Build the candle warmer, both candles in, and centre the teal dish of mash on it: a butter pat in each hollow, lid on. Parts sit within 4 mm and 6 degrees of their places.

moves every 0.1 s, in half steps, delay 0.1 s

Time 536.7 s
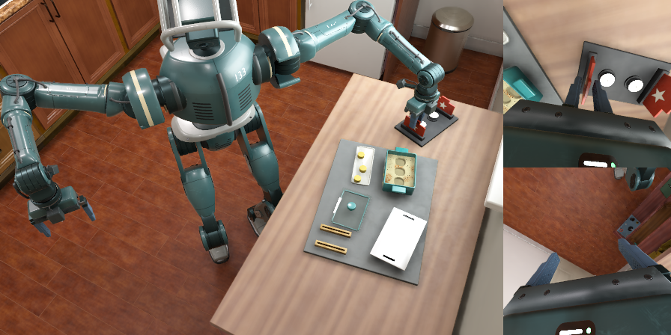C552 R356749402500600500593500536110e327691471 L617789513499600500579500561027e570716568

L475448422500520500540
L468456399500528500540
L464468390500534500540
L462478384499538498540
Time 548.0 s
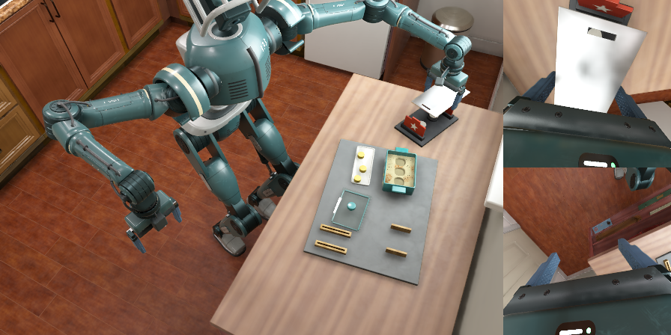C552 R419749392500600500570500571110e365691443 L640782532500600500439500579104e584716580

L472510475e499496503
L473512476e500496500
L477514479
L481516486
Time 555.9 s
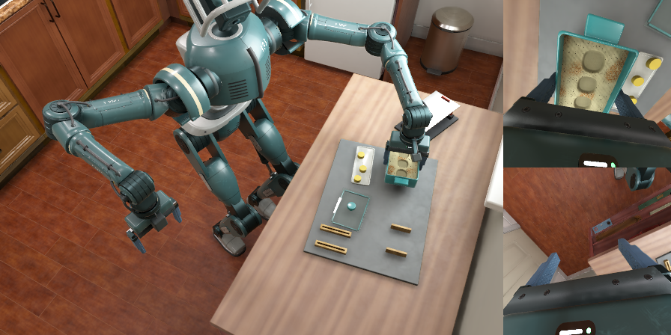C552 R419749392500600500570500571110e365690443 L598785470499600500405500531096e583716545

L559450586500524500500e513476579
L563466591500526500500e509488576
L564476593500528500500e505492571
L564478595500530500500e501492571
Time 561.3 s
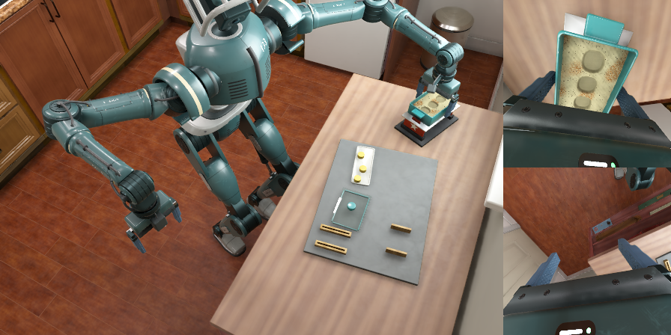C552 R419749392500600500570500571110e365690443 L633783526500600500439500579110e584716581

hold
hold
L500476500
L498454501
L498446501
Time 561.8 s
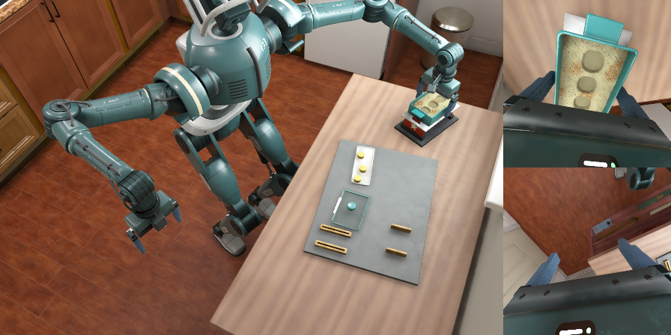C552 R419749392500600500570500571110e365690443 L633780526500600500439500579110e584715582

L498456501
L500474500
hold
hold
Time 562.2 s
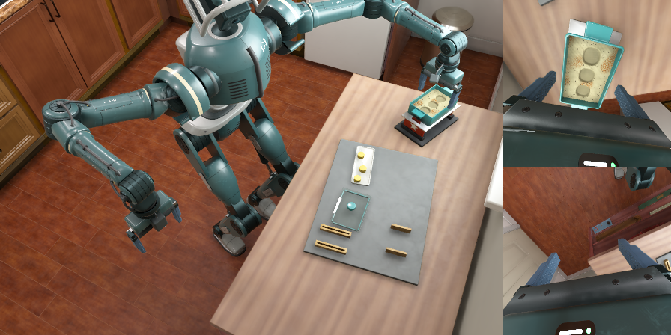C552 R419749392500600500570500571110e365690443 L633772526500600500439500579110e583713582

L500500500
L497498499498500501460
L483494490498504501460
L463488478500512500460
L438482465502522499460
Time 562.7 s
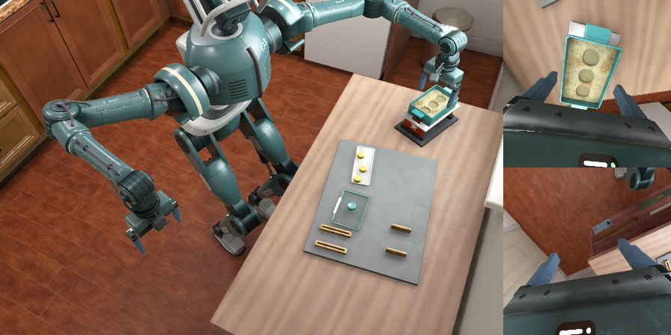C552 R419749392500600500570500571110e365690443 L631772525500600499439500580101e583713582

L418478453500528500460e498488505
L405480446500536500460e500490500
L401484443500542500460e501492493
L399492442500546500467e504494483
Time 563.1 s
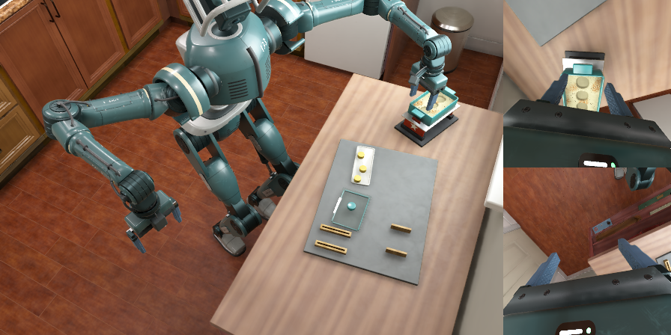C552 R419748392500600500570500571110e365690443 L615767515500600500457500590065e583711584

L399500442500546500500e507496469
L401514443501548502500
L404530444501548502500
L410550448500546500500
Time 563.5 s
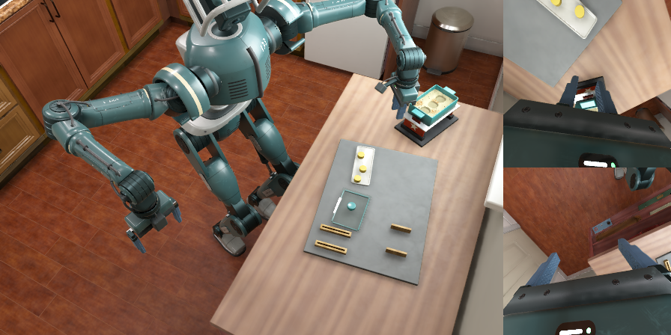C552 R419749392500600500570500571110e365690443 L591768502500600500495500600032e585712575

L418564453500542500500
L429574458500538500500
L437576463500532500500e502526452
L457566474498522501500e499520461
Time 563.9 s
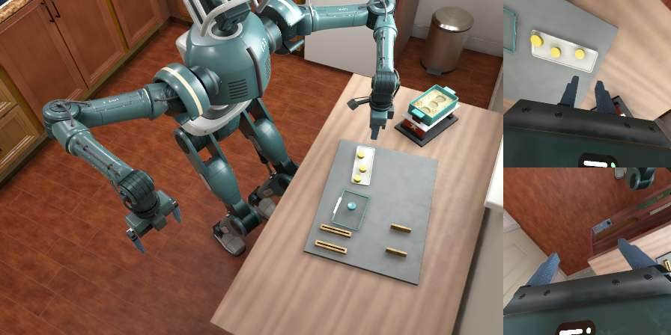C552 R419749392500600500570500571110e365690443 L573782492500600500526500597032e586717564

L477550486498514501500
L491534495
L497516499
L500506500
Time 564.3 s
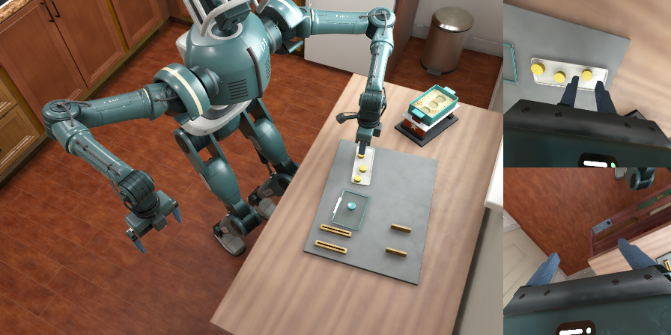C552 R419749392500600500570500571110e365690443 L569792489500600500534501594032e585720561

hold
hold
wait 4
L502498499
hold
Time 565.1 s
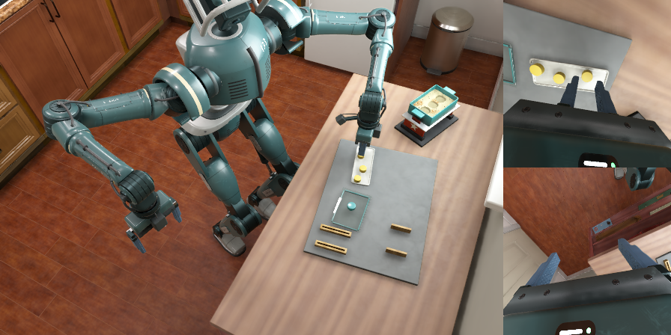C552 R419749392500600500570500571110e365690443 L569792489500600499534501594032e585720561

hold
hold
L500514500502500499500
L500528500
L500534500
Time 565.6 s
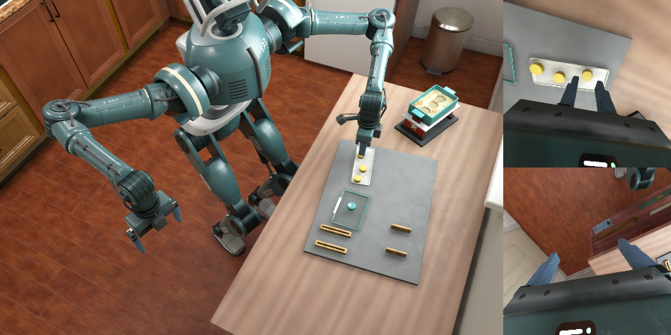C552 R419749392500600500570500571110e365690443 L569794489500600500534500594032e585722560

L500532500
L500522500
hold
hold
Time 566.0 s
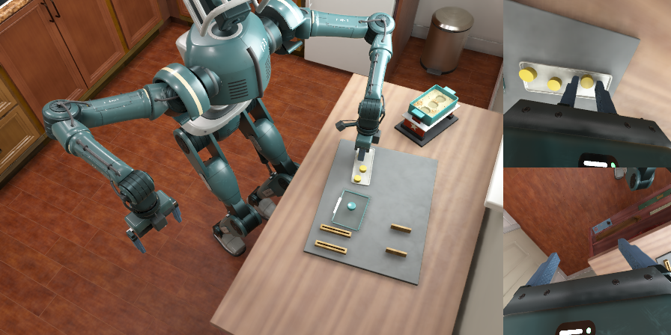C552 R419749392500600500570500571110e365690443 L569799489500600500534500594032e585724559

hold
L500500500500500500497
L500500500500500500496
hold
L500500500500500500497
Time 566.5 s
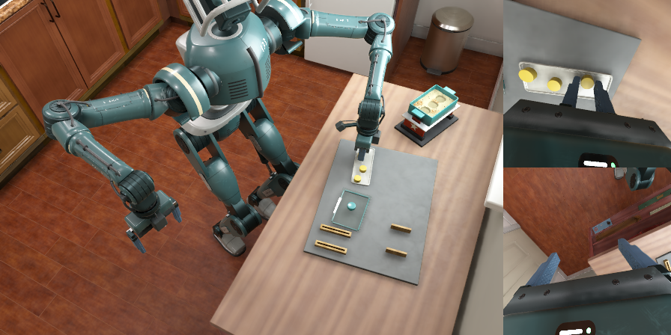C552 R419749392500600500570500571110e365690443 L569800489500600500534500594028e585724559

hold
L500500500500500500497
hold
hold
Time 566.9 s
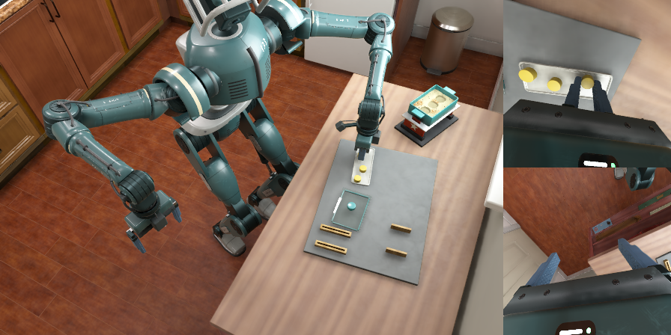C552 R419749392500600500570500571110e365690443 L569800489500600500534500594022e585724559

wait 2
L503482503
L511460506500496500500
L528442517500488500500
L545430527500480500500
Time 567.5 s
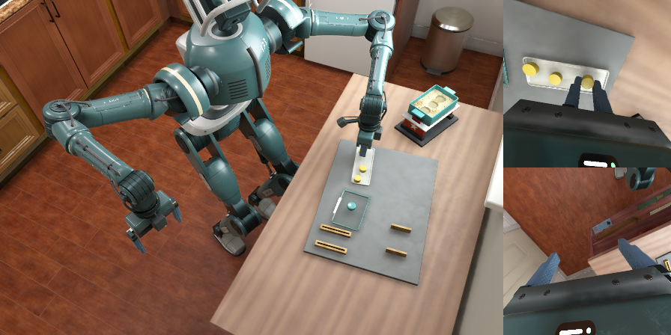C552 R419749392500600500570500571110e365690443 L572792491500600500530500595022e585721563

L561424538501472502500
L572422544501466502500e498462555
L582430549500460500500
L588442553500456500500
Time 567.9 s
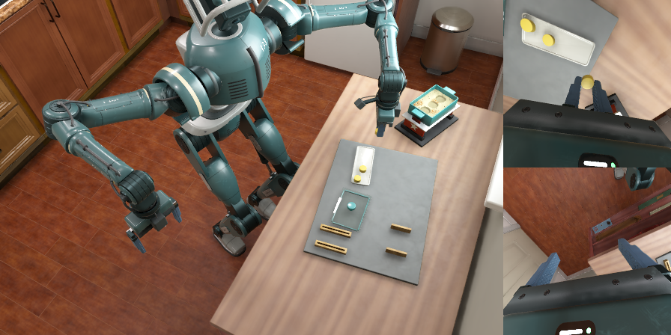C552 R419748392500600500570500571110e365690443 L585778498500600500510500599022e585715571

L594456557500454500500
L599466559500454500500
L602478560500454500500
L603486562500456500500e495494519
